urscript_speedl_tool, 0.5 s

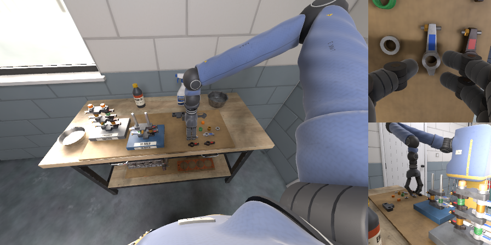R 36 598 487, 0 100 -1, 7 -1 -100, 28, tips 0 -26 177, 15 25 178, -15 25 178. Base. Head -15 45. Camera 656, 0 72 70, 100 0 0

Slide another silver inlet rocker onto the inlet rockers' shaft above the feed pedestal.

speedl(in_tool([-0.001, -0.001, 0.031, 0.01, 0.00, -0.07]), a=5)
rq_move(207)
set_thumb([0.000, 0.000, 0.000])
set_index([0.000, 0.000, 0.000])
set_middle([0.000, 0.000, 0.000])
set_base([0.000, 0.000, 0.000])
set_head([0.00, 0.00])
